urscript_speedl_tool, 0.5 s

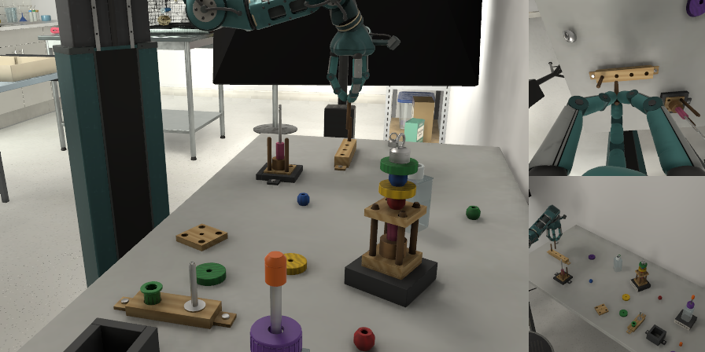R 194 227 1216, 0 100 0, -77 0 -63, 4, tips 0 -10 152, 8 5 152, -10 6 152. Base. Camera 372, 0 33 94, 100 1 0

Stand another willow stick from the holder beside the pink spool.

speedl(in_tool([-0.005, 0.057, -0.013, 0.00, 0.00, 0.25]), a=5)
rq_move(255)
set_thumb([0.000, 0.000, 0.000])
set_index([0.000, 0.000, 0.000])
set_middle([0.000, 0.000, 0.000])
set_base([0.000, 0.000, 0.000])
